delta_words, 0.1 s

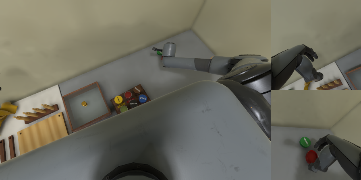R 227 713 549, 1 100 1, 45 -2 89, 58, tips 17 10 124, 27 85 125, 6 84 125, -13 40 67. L -517 378 185, 0 100 1, 56 1 -83, 53, tips 17 -12 124, 27 -81 125, 6 -81 125, -13 -41 66. Base. Head -23 69. Camera 748, 0 93 36, 100 0 0

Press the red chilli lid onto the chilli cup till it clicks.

R down 14 tipaway 0 close 9t500505500i500496500m500495500r500500500 L right 0 close 1t500500500i500500500m500501500r500500500 B500500500
